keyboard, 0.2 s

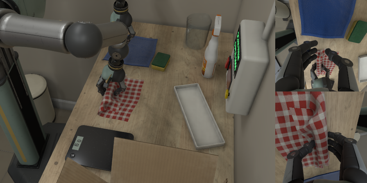R -113 941 914, -19 98 5, -95 -20 24, 30, tips 0 -24 144, 23 24 146, 0 24 146, -23 25 146. L -66 825 1114, 0 100 0, 97 0 -24, 21, tips 0 20 145, 23 -18 147, 0 -18 146, -23 -18 146. Base. Camera 966, 0 72 69, 100 0 0

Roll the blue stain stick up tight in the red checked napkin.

R> f1 x14
